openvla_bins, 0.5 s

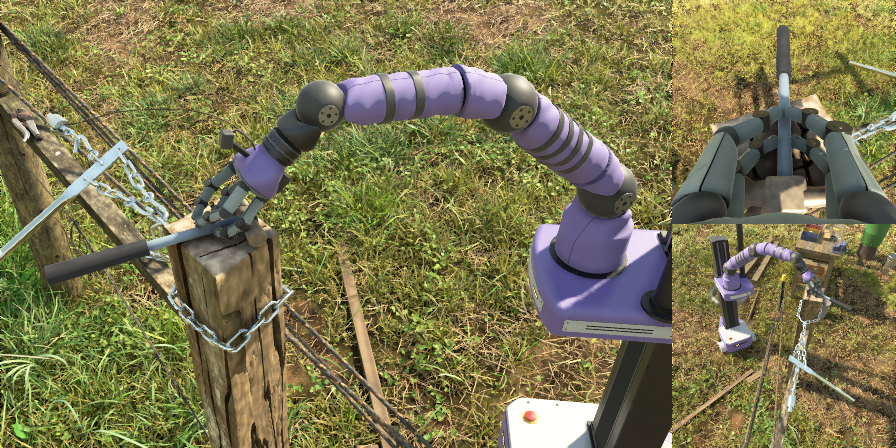R -198 -4 1055, -70 69 18, -37 -57 74, 3, tips 18 -10 146, 18 10 147, -18 13 143, -18 -13 143. Camera 1917, -1 -79 -61

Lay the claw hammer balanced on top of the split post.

128 128 128 128 128 128 83 128 111 128 128 143 128 128 152 133 128 104 133
